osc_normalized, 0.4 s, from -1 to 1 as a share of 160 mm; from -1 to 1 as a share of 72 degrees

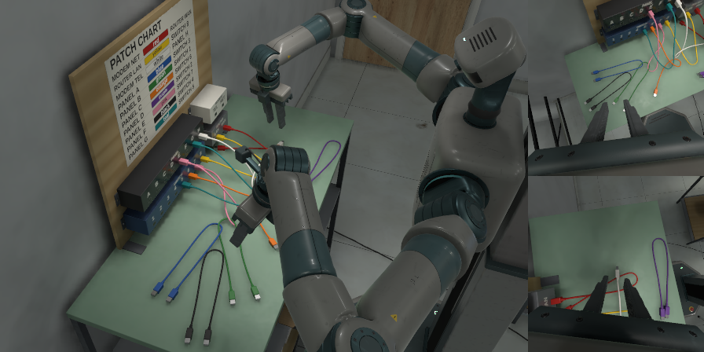R 597 -263 118, -8 -25 -97, -95 32 0, 36. L 473 336 259, 35 -10 -93, -26 -96 1, 36. Base. Camera 211 977 1054, 24 -70 -67, -94 -34 2

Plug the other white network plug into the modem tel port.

[-0.021, -0.063, -0.245, -0.002, 0.002, -0.003, 0.44, 0.000, 0.000, 0.000, 0.000, 0.000, 0.000, 0.44, 0.000, 0.000, 0.000]
